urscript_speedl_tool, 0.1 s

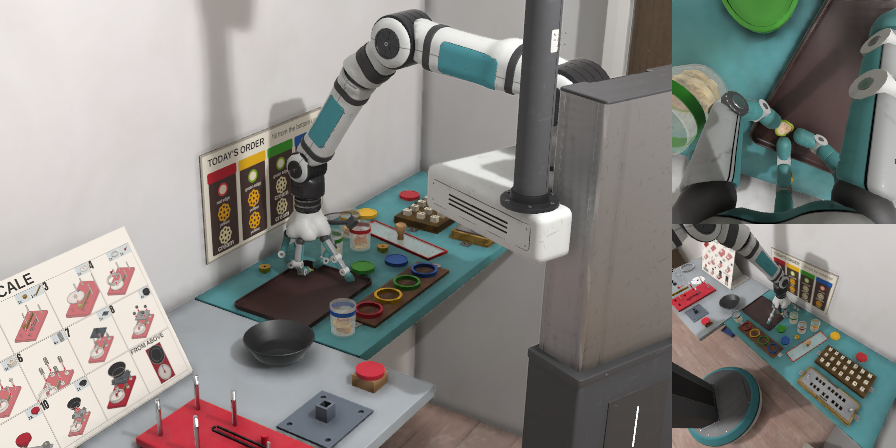R -68 963 1976, 0 100 0, -84 0 -54, 23, tips 0 -19 132, 112 -37 130, 12 16 133, -12 16 133, -111 -36 131. Base. Camera 971, 0 40 92, 100 1 0

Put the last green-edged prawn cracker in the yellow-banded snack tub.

speedl(in_tool([0.000, 0.000, 0.000, 0.00, 0.00, 0.00]), a=5)
rq_move(220)
set_thumb([0.000, 0.019, 0.000])
set_index([0.000, 0.000, 0.000])
set_middle([-0.011, -0.017, -0.002])
set_ring([0.015, -0.017, -0.002])
set_little([0.000, 0.000, 0.000])
set_base([0.000, 0.000, 0.00])
